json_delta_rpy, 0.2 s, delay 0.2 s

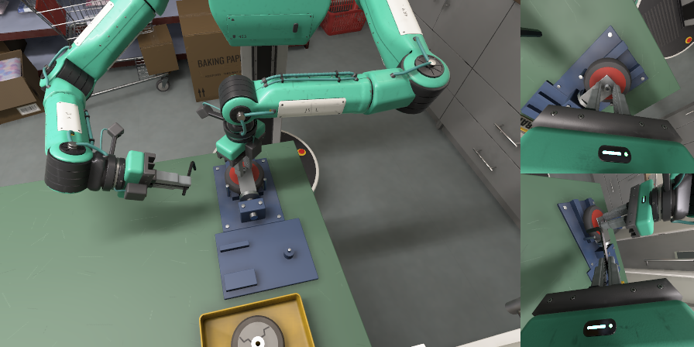R 599 -211 134, -14 86 -48, 6 49 87, 5. L 520 -86 78, 0 1 -100, -74 67 1, 22. Base. Camera 982 -71 673, -60 3 -80, 5 100 1

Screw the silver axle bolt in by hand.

{"right": {"grip": 0.00}, "left": {"rotation": {"roll": 0.0, "pitch": -0.2, "yaw": -1.0}, "grip": 0.00}}
